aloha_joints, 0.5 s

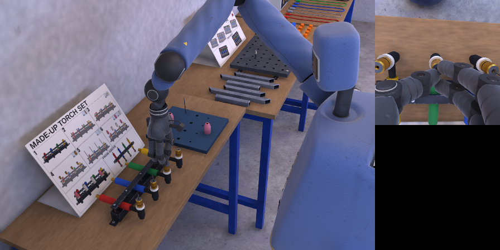R joints 127 12 -105 115 -63 32 101, 574 123 108, -5 6 -100, -7 100 6, 0, tips 0 -8 177, 15 9 178, -15 6 178. Torso joints 505. Base. Camera -79 963 998, 45 -68 -58, -86 -52 -5
[2.223, 0.215, -1.837, 2.002, -1.106, 0.553, 1.769, 0.00, 0.000, -0.008, 0.177, 0.015, 0.009, 0.178, -0.015, 0.006, 0.178, 0.505, 0.000, 0.000, 0.000]

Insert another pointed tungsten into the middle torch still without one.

[2.225, 0.215, -1.835, 2.001, -1.107, 0.555, 1.769, 0.07, 0.000, -0.019, 0.177, 0.015, 0.019, 0.178, -0.015, 0.017, 0.178, 0.505, 0.000, 0.000, 0.000]
